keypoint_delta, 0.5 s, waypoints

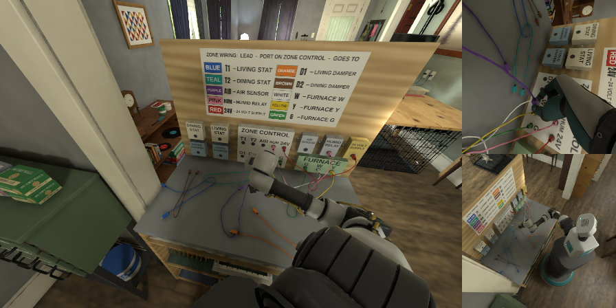R 134 533 533, 53 74 42, -75 18 63, 0, tips 17 37 124, 16 60 127, 7 45 62, -10 43 56, -22 41 51. Base. Head -38 39. Camera 1554, 0 63 77, 100 0 0

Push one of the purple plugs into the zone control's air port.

R522443574464498543466498527t502520492i504479491r500500500l501499501 B500500500 E500500
